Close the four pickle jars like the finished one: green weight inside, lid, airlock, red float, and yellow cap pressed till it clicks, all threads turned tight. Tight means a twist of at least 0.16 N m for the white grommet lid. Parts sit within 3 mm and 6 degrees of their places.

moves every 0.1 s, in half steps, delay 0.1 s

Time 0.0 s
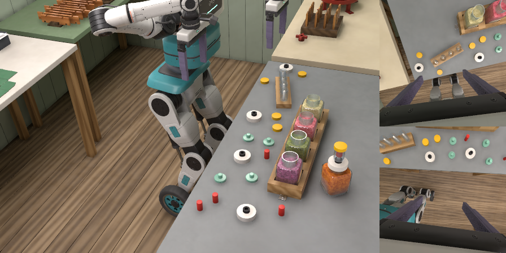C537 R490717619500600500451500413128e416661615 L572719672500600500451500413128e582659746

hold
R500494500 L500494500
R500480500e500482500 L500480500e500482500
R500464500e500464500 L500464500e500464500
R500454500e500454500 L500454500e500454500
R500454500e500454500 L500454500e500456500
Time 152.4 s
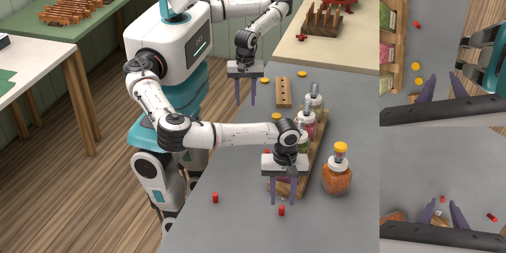C537 R552762493500600500401500510044e478683486 L536751610500600500400500509044e576682673

R500532503
R500518500
R500506500
hold
R500500500500500500460
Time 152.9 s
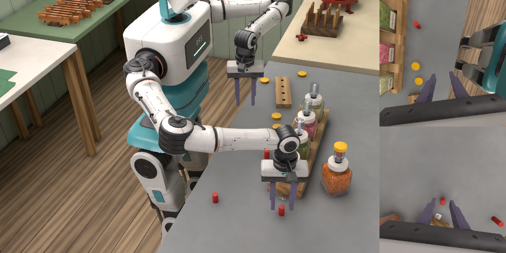C537 R552768494500600500401500510044e479686486 L536751610500600500400500509044e576682673

R500500500500500500460
R500500500500500500460
hold
R500500500500500500475
hold
R500496500
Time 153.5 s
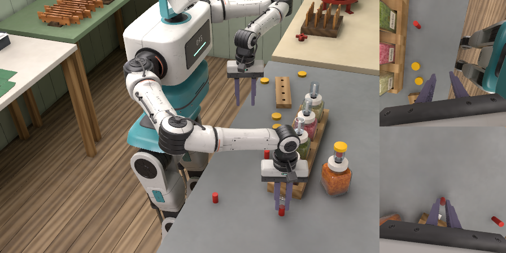C537 R552768494500600500401500510018e479686486 L536751610500600500400500509044e576682673

R500482500
R500464500
R500442503
R501424504
R503410506
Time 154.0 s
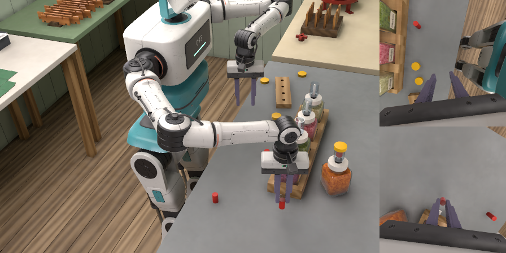C537 R552759494500600500401500510017e478683486 L536751610500600500400500509044e576682673

R504404513
R507402521e510456507
R512404528e517456511
R518408539e526458517
R519418552
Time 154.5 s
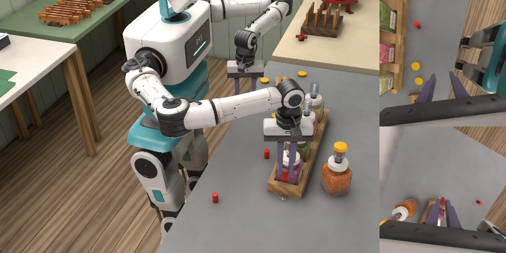C537 R555730501500600500401500510017e481670488 L536751610500600500400500509044e576682673

R524430565
R529442576
R535460584
R537476591
R537486594
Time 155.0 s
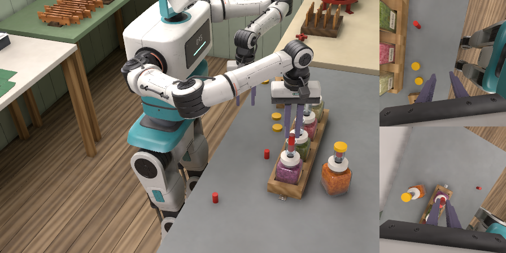C537 R562717519500600500401500510017e491664495 L536751610500600500400500509044e576682673

R537490594
R537494594
R535496593e548486554
R532504584
R528512569501500499500
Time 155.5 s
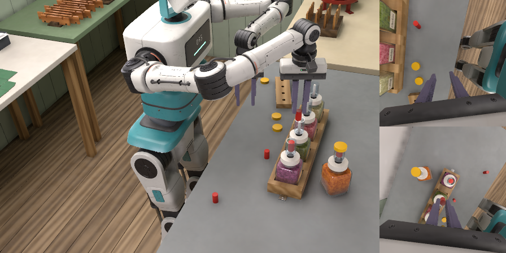C537 R572714545500600499401500510017e505660509 L536751610500600500400500509044e576682673

R518522539
R506526511
R500518500
R499506499
hold
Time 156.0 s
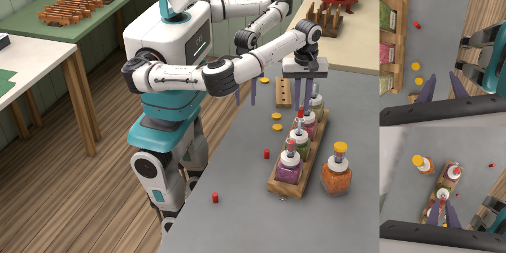C537 R574719552500600500401500510017e510662514 L536751610500600500400500509044e576682673

hold
R500522500
R500544500
R500548500
R500538500
R500522500
